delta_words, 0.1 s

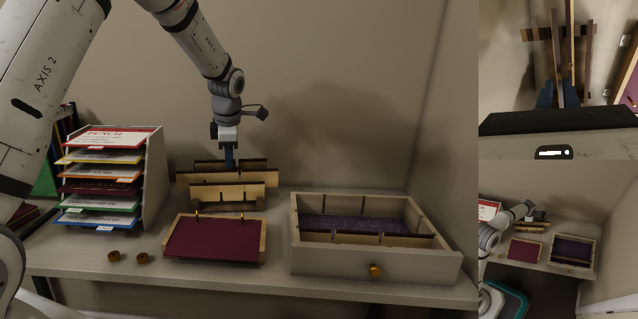R -34 333 771, -1 98 21, 2 21 -98, 18. Camera 459, -1 39 92, 100 2 0

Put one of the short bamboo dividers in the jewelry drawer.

R right 1 down 4 away 8 tipnear 9
